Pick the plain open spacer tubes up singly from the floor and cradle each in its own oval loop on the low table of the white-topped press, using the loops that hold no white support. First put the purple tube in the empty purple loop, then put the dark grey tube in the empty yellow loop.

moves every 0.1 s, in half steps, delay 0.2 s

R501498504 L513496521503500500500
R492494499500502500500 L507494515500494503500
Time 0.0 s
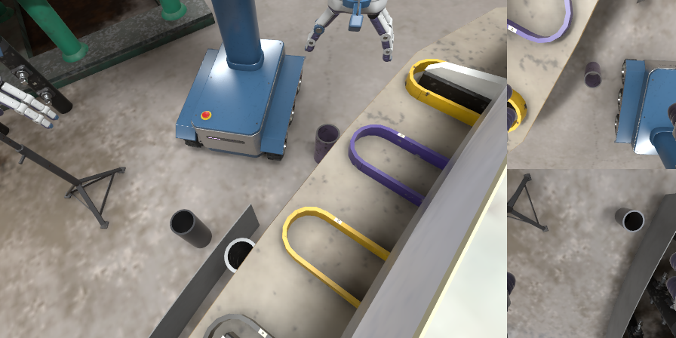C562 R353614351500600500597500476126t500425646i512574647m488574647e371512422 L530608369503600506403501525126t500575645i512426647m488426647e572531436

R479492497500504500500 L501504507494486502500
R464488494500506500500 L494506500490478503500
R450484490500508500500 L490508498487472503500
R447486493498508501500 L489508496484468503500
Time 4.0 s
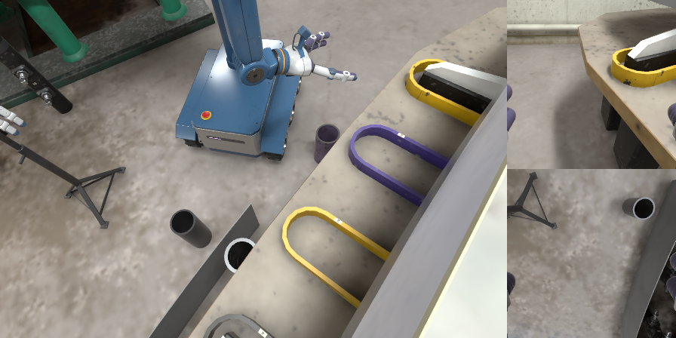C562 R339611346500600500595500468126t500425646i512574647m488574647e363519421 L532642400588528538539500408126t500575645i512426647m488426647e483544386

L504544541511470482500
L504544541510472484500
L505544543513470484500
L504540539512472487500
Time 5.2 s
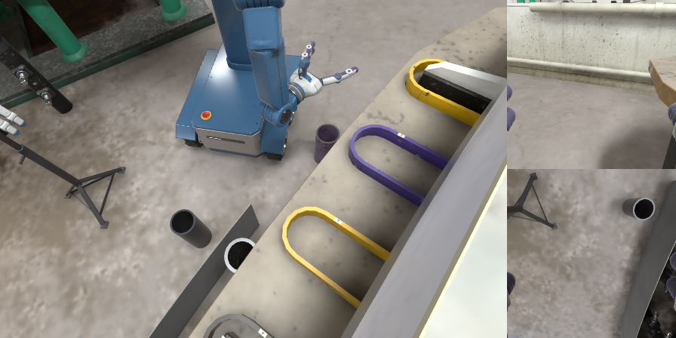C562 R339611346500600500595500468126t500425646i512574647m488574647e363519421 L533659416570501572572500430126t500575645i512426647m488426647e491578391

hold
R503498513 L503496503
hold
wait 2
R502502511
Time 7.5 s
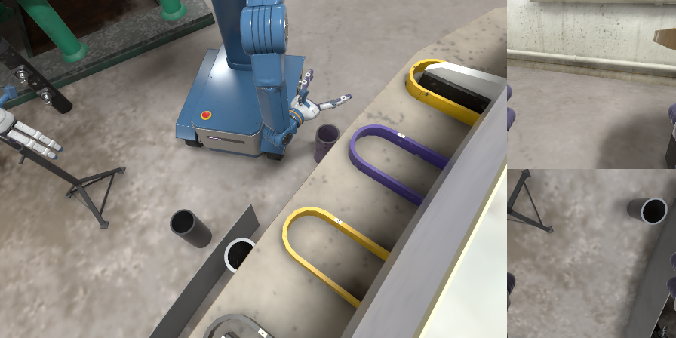C562 R339640347500600500595500468126t500425646i512574647m488574647e363548421 L533689416570501572572500430126t500575645i512426647m488426647e491608392

R502540506e499598483 L501540502e499562511
R504542507e499598483 L501540504e499562511
R502536509e500592484 L500536503e498558510
R501536507e498592486 L500536503e499558508
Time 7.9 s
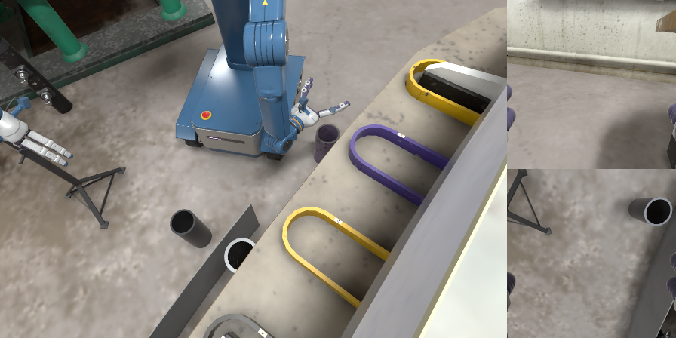C562 R339650346500600500595500468126t500425646i512574647m488574647e363558421 L533698416570501572572500430126t500575645i512426647m488426647e491617392

R501536507e498592486 L501536502e499556508
R502536509e500592484 L501536502e499556508
R502540509e500594484 L501538502e499560508
R501540507e500596484 L501540504e499562508
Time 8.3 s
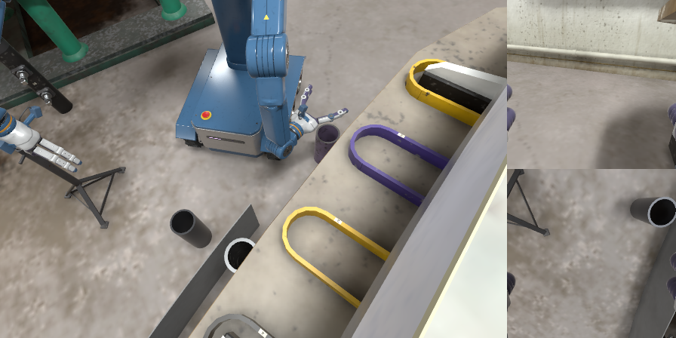C562 R339658347500600500595500468126t500425646i512574647m488574647e363566421 L533706416570501572572500430126t500575645i512426647m488426647e491625392

R501542507e500596484 L501542504e498564510
R501540507e500594484 L501540502e499562508
R502538506e500590484 L501536502e499558508
R504536507e500590484 L500536503e499556508
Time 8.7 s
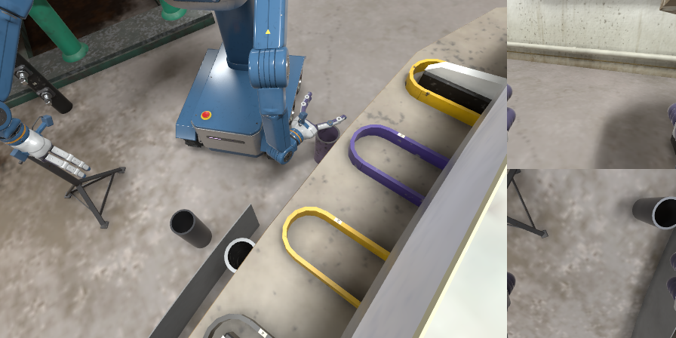C562 R339668346500600500595500468126t500425646i512574647m488574647e363576421 L533716416570501572572500430126t500575645i512426647m488426647e491635392

R502538509e498590486 L500538503e499560508
R501542507e498592486 L501542502e498562510
R501540507e498592486 L501540502e499562508
R502538506e498590486 L501538502e499558508
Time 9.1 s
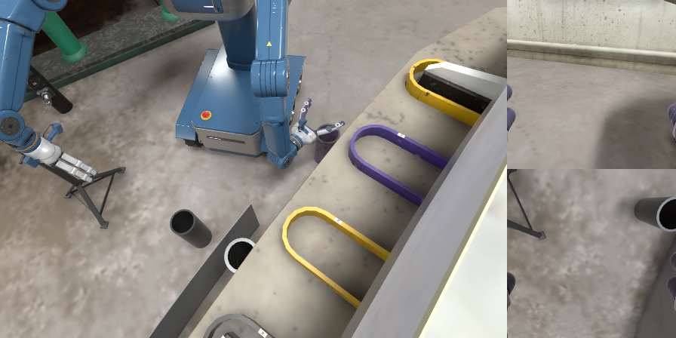C562 R339677347500600500595500468126t500425646i512574647m488574647e363585420 L533725416570501572572500430126t500575645i512426647m488426647e491644392

R501540507e498590486 L500538503e499560508
R501540507e498590486 L500540503e498560510
R502538506e500588487 L501538502e499558508
R502536506e500588487 L501538502e499558508
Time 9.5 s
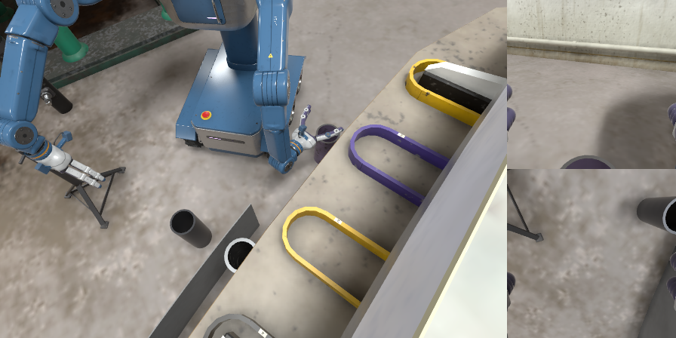C562 R339686347500600500595500468126t500425646i512574647m488574647e363595420 L533734416570501572572500430126t500575645i512426647m488426647e491653392

R502538506e500586487 L501536502e499558508
R501536507e500584487 L500536503e499556508
R501536507e500584487 L500536503e499556508
R501534507e500582487 L501534502e499554508
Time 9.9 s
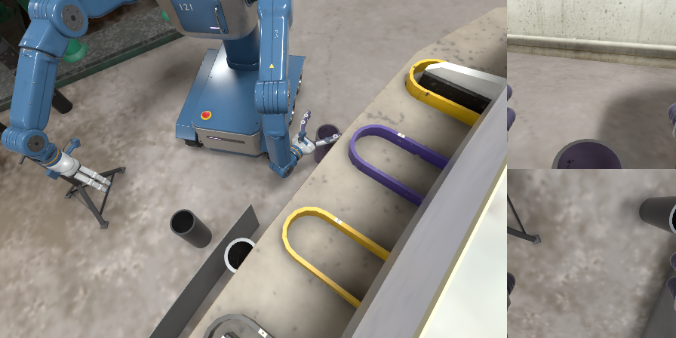C562 R339695347500600500595500468126t500425646i512574647m488574647e363604420 L533743416570500572572500430126t500575645i512426647m488426647e491662392

R502536506e500584487 L501536502e499556508
R502538506e500584487 L501536502e499558508
R502536506e500582487 L500536503e499556508
R501532507e498580489 L500532503e498552507
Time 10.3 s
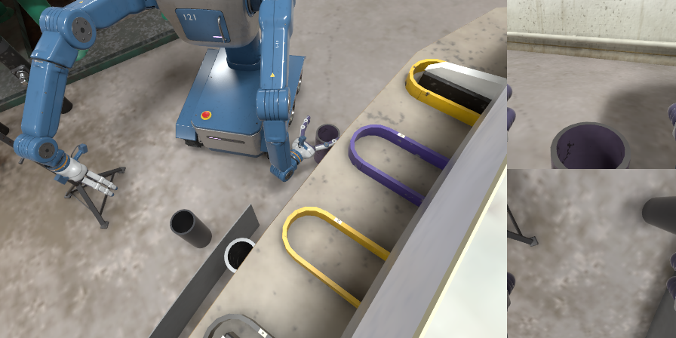C562 R339703346500600500595500468126t500425646i512574647m488574647e363612420 L533751416570500572572500430126t500575645i512426647m488426647e491670392

R501528507e499578490 L501528502e500548503
R502522506e499572490 L501522502e500540503
R502514506e500562487 L501514502e500534506
R502506506e500554487 L500506500e498526507
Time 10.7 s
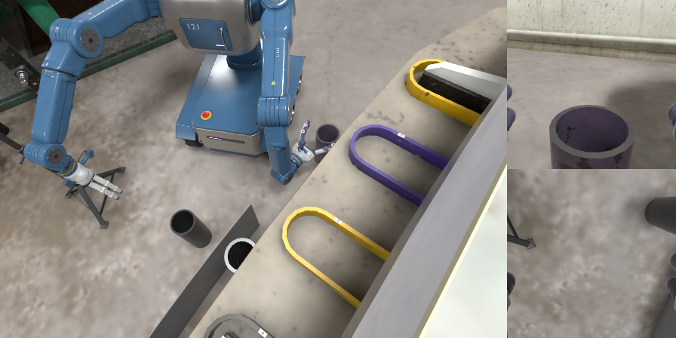C562 R339709347500600500595500468126t500425646i512574647m488574647e363619420 L533757416570501572572500430126t500575645i512426647m488426647e491677391

hold
L500500503
hold
hold
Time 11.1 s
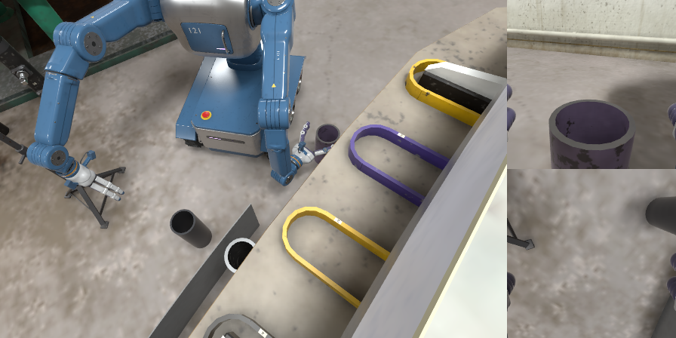C562 R339710347500600500595500468126t500425646i512574647m488574647e363621421 L533758416570501572572500430126t500575645i512426647m488426647e491678391

hold
L510518505t500495500i500505500m500505500
L519538510498500501500
L528552521t500497501i500502501m500502501
L534556531t500489503i500508502m500508502
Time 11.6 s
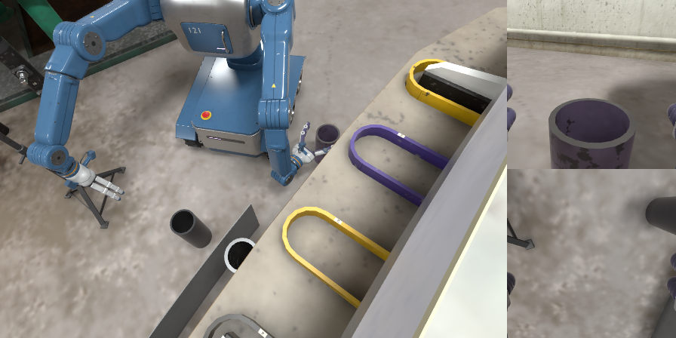C562 R339710347500600500595500468126t500425646i512574647m488574647e363621421 L534762417570501572572500430126t500572646i512429647m488429647e492682393

L534548534t500497501i500503501m500503501
L529532531t500491502i500508502m500508502
L523520527t500487502i500511502m500511502
L518512521t500503499i500498499m500498499
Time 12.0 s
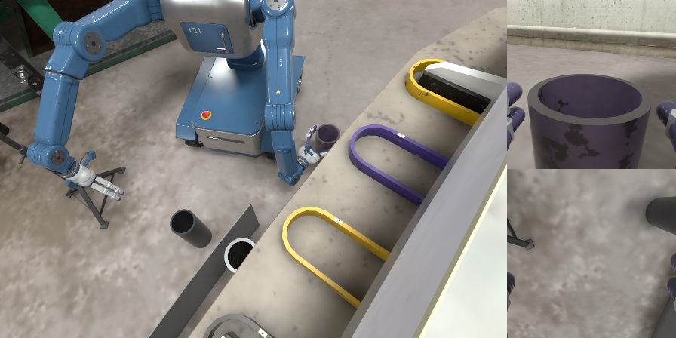C562 R339710347500600500595500468126t500425646i512574647m488574647e363621421 L541773423570501572572500430114t500565648i512435648m488435648e496693399

L513504515t500510496i500492497m500492497
L509502511t500512496i500491497m500491497
L505500506
hold
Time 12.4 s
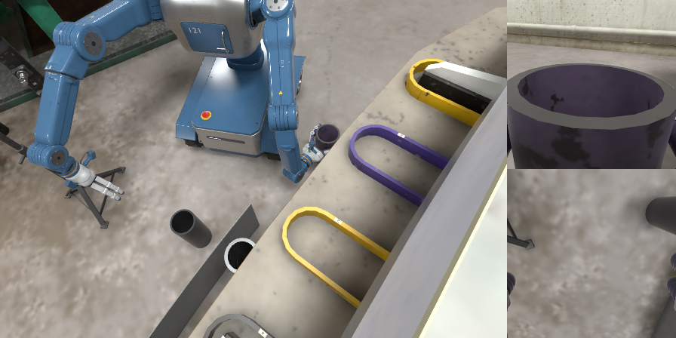C562 R339710347500600500595500468126t500425646i512574647m488574647e363621421 L545775427570501572572500430115t500567646i512434648m488434648e498695400

hold
Lt500494501i500505500m500505500
Lt500493500
Li500505500m500505500
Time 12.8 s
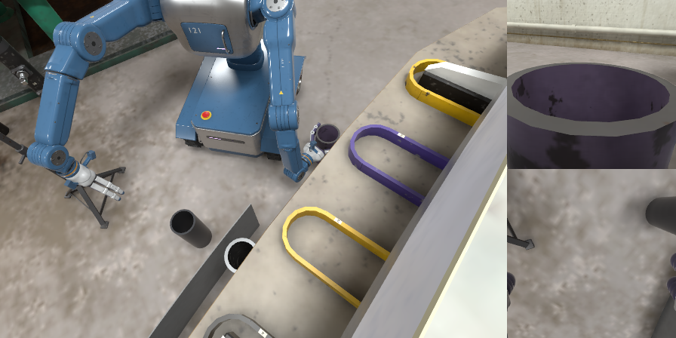C562 R339710347500600500595500468126t500425646i512574647m488574647e363621421 L545776427570501572572500430121t500570645i512432647m488432647e498695400

Li500505500m500505500
Lt500499500i500505500m500505500
Lt500498500i500505500m500505500
Lt500497500i500505500m500505500
Lt500496500i500505500m500505500
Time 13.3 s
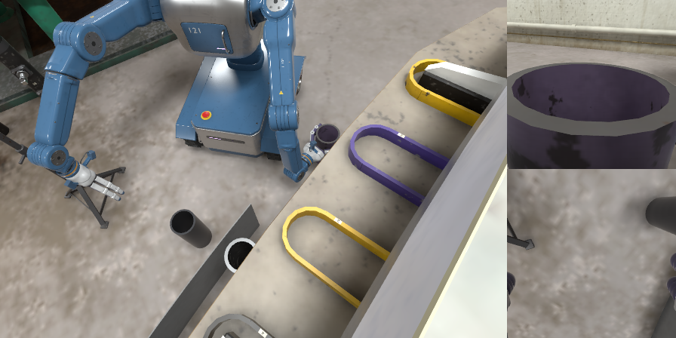C562 R339711347500600500595500468126t500425646i512574647m488574647e363621421 L545776427570501572572500430105t500563645i512441647m488441647e498695400

Lt500496500i500505500m500505500
Lt500496500i500505500m500505500
Lt500496500i500505500m500505500
Lt500496500i500505500m500505500
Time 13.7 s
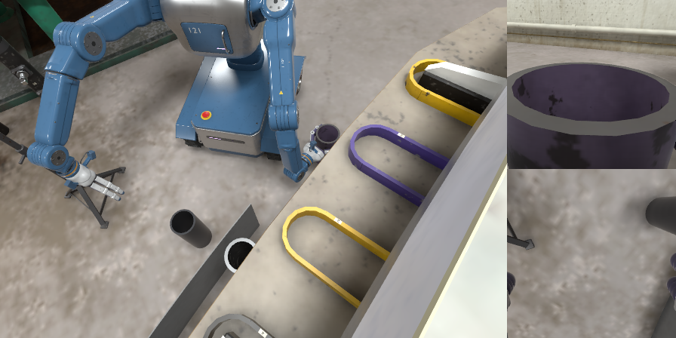C562 R339711347500600500595500468126t500425646i512574647m488574647e363621421 L545776427570501572572500430095t500558645i512447647m488447647e498695400

Lt500496500i500499500m500499500
Lt500496500i500499500m500499500
Lt500491501i500509500m500509500
Lt500480500i500520500m500520500
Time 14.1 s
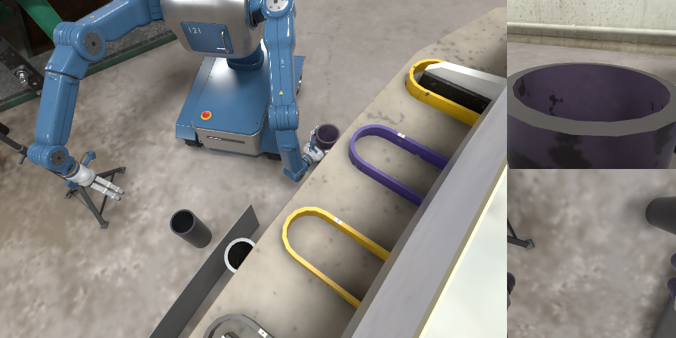C562 R339711347500600500595500468126t500425646i512574647m488574647e363621421 L545776427570501572572500430089t500554645i512448646m488448646e498695400

Lt500471497i500527498m500527498
L504502505i500524498
L506508508t500475498i500524498
L506520510
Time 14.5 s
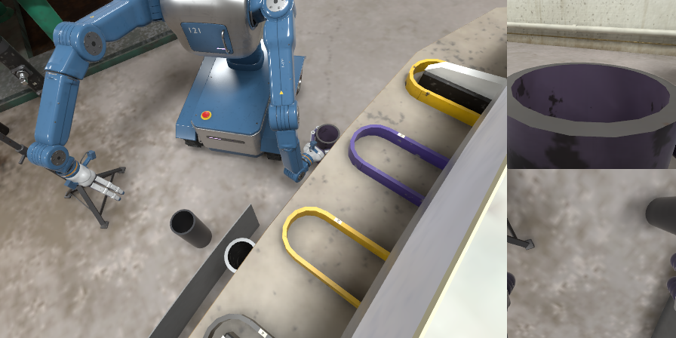C562 R339710347500600500595500468126t500425646i512574647m488574647e363621421 L545776427569501572572500431079t500548645i512452646m488452646e498695401

L508532512t500475498i500523499m500523499
L506536508
L504532505
L503518503502504499500
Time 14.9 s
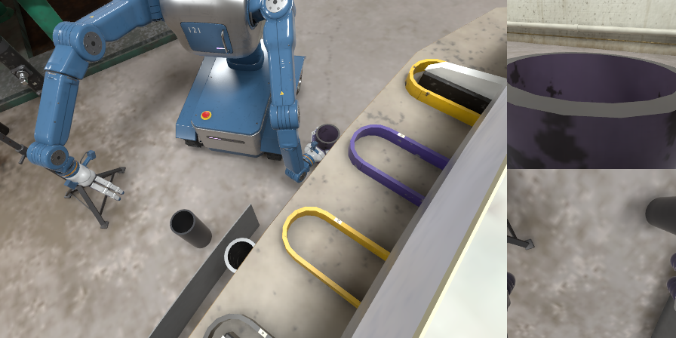C562 R339711347500600500595500468126t500425646i512574647m488574647e363621420 L546780428568501573573500432077t500547645i512453645m488453646e499700405

L501504502503504497500
L501496502503504495500
L500488500506504492500
L499478498509504492500
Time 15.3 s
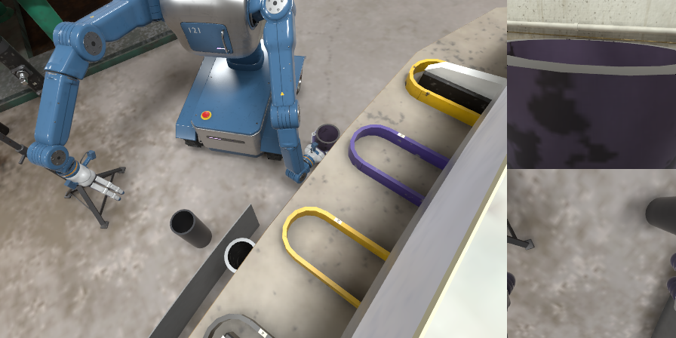C562 R339711347500600500595500468126t500425646i512574647m488574647e363621420 L546781428569500573573500431077t500547645i512454645m488454646e499702406

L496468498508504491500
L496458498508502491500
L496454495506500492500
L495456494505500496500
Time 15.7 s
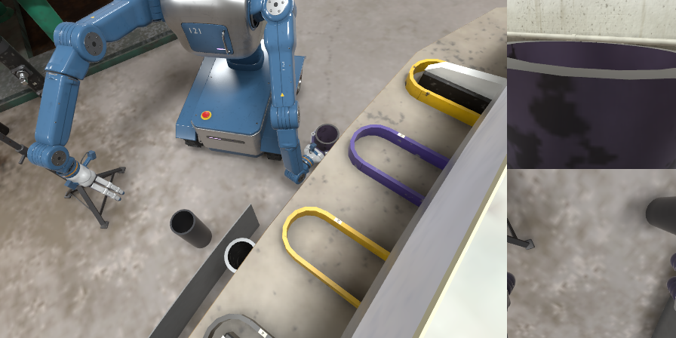C562 R339710347500600500595500468126t500425646i512574647m488574647e363621421 L546777428570492571572500430076t500548645i512455646m488454646e498702406

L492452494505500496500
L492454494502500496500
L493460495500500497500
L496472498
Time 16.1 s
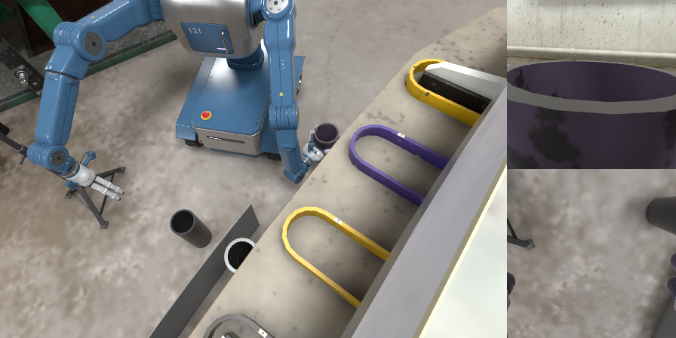C562 R339710347500600500595500468126t500425646i512574647m488574647e363621421 L544769426569486571571500430075t500548645i512456646m488456645e497697402

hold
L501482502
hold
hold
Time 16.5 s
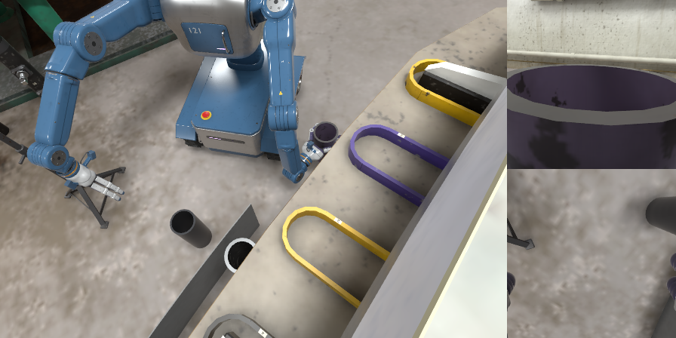C562 R340710346500600501595500468126t500425646i512574647m488574647e363621421 L544766425569485571571500430075t500548645i512456646m488456645e497695400

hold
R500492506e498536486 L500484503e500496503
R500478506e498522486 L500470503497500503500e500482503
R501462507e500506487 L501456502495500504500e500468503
